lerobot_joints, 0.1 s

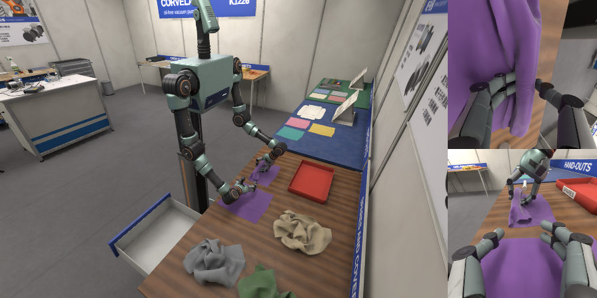R joints 3 -1 47 76 -77 -39, 343 -3 854, 1 95 -31, 100 -1 0, 59, tips 0 -39 146, 12 37 147, -12 38 147. L joints 12 -4 58 -3 -101 2, 331 200 828, -52 0 -86, -86 1 52, 25, tips 0 27 146, 12 -16 148, -12 -16 147. Torso joints 923. Base. Camera 721 -871 1716, -45 70 -55, 85 53 -2
{"right_j1.pos": 3.0, "right_j2.pos": -1.2, "right_j3.pos": 46.8, "right_j4.pos": 75.6, "right_j5.pos": -77.2, "right_j6.pos": -38.5, "right_grip.pos": 47, "right_thumb_x.pos": 0.0, "right_thumb_y.pos": -39.0, "right_thumb_z.pos": 145.6, "right_index_x.pos": 11.5, "right_index_y.pos": 37.4, "right_index_z.pos": 146.6, "right_middle_x.pos": -11.5, "right_middle_y.pos": 37.6, "right_middle_z.pos": 146.7, "left_j1.pos": 11.6, "left_j2.pos": -4.3, "left_j3.pos": 58.4, "left_j4.pos": -3.3, "left_j5.pos": -101.0, "left_j6.pos": 2.0, "left_grip.pos": 20, "left_thumb_x.pos": 0.0, "left_thumb_y.pos": 26.7, "left_thumb_z.pos": 146.1, "left_index_x.pos": 11.5, "left_index_y.pos": -16.1, "left_index_z.pos": 147.6, "left_middle_x.pos": -11.5, "left_middle_y.pos": -15.7, "left_middle_z.pos": 147.4, "t1.pos": 922.6, "forward.pos": 0.0, "left.pos": 0.0, "turn_left.pos": 0.0}

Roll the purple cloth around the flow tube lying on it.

{"right_j1.pos": 2.9, "right_j2.pos": -1.2, "right_j3.pos": 47.0, "right_j4.pos": 75.6, "right_j5.pos": -77.2, "right_j6.pos": -38.5, "right_grip.pos": 48, "right_thumb_x.pos": 0.0, "right_thumb_y.pos": -38.7, "right_thumb_z.pos": 145.5, "right_index_x.pos": 11.5, "right_index_y.pos": 37.6, "right_index_z.pos": 146.6, "right_middle_x.pos": -11.5, "right_middle_y.pos": 38.0, "right_middle_z.pos": 146.8, "left_j1.pos": 6.6, "left_j2.pos": -4.7, "left_j3.pos": 66.5, "left_j4.pos": -4.4, "left_j5.pos": -98.9, "left_j6.pos": 1.7, "left_grip.pos": 8, "left_thumb_x.pos": 0.0, "left_thumb_y.pos": 9.8, "left_thumb_z.pos": 141.2, "left_index_x.pos": 11.5, "left_index_y.pos": -2.4, "left_index_z.pos": 142.7, "left_middle_x.pos": -11.5, "left_middle_y.pos": -2.7, "left_middle_z.pos": 142.5, "t1.pos": 922.6, "forward.pos": 0.2, "left.pos": -0.1, "turn_left.pos": 0.0}
